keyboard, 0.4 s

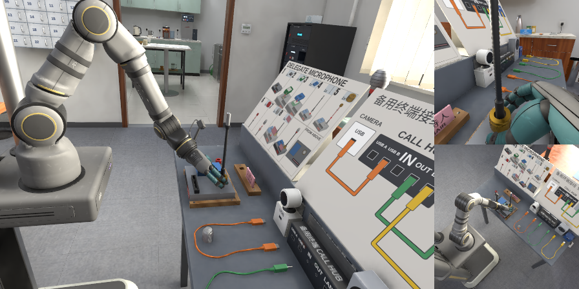R 43 405 645, 68 71 20, 28 0 -96, 41, tips 13 12 105, 20 66 105, 5 66 105. Base. Camera 1266, 3 42 91, 100 -8 0

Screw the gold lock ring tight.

> d2 r1 s4 q28 x1
